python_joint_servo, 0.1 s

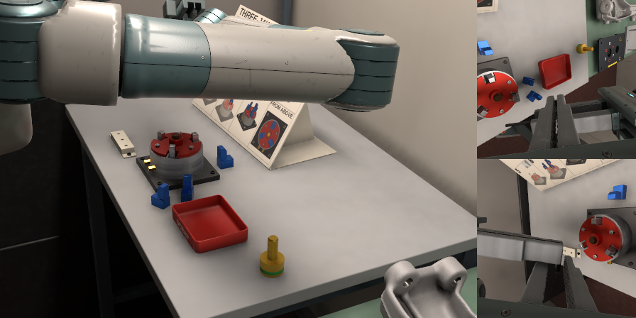R joints 82 27 -98 123 -124 38 -50, 502 124 224, 15 75 -64, -30 -58 -75, 24. L joints 63 39 -56 103 108 -88 -135, 528 97 247, -31 -58 -75, -15 -75 64, 4. Torso joints 833. Base. Camera -148 -961 735, 53 70 -48, 80 -60 1
right.servo_j([1.438, 0.475, -1.702, 2.138, -2.170, 0.664, -0.869])
right.gripper.move(0.024)
left.servo_j([1.094, 0.683, -0.979, 1.795, 1.883, -1.540, -2.360])
left.gripper.move(0.004)
torso.move(0.833)
base.move(0.000, 0.000, 0.000)

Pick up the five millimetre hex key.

right.servo_j([1.438, 0.475, -1.701, 2.140, -2.171, 0.665, -0.868])
right.gripper.move(0.000)
left.gripper.move(0.000)
base.move(0.000, 0.000, 0.001)
